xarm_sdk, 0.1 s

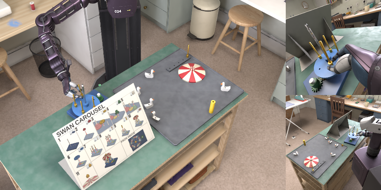R 608 -281 891, 36 79 -49, 88 -46 -8, 4, tips 13 27 105, 13 49 106, 6 37 56, -9 35 51, -18 34 46. Base. Camera 1839 -175 2197, -67 11 -74, 16 99 0
arm.set_servo_cartesian([608.3, -280.9, 890.9, -170.4, -60.1, 54.2])
arm.set_gripper_position(40)
arm.move_thumb(12.9, 26.8, 104.7)
arm.move_index(13.3, 49.4, 105.6)
arm.move_middle(5.6, 37.1, 56.5)
arm.move_ring(-8.5, 35.1, 50.7)
arm.move_little(-17.8, 33.9, 45.7)
base.move(0.0, 0.0, 0.0)

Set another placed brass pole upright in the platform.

arm.set_servo_cartesian([608.0, -280.6, 888.1, -174.3, -55.5, 57.6])
arm.set_gripper_position(0)
arm.move_thumb(13.8, 32.8, 103.3)
arm.move_index(14.2, 44.0, 104.5)
arm.move_middle(5.6, 37.2, 55.7)
arm.move_ring(-8.6, 35.1, 50.9)
arm.move_little(-17.4, 33.9, 45.6)
base.move(0.1, 0.0, 0.0)
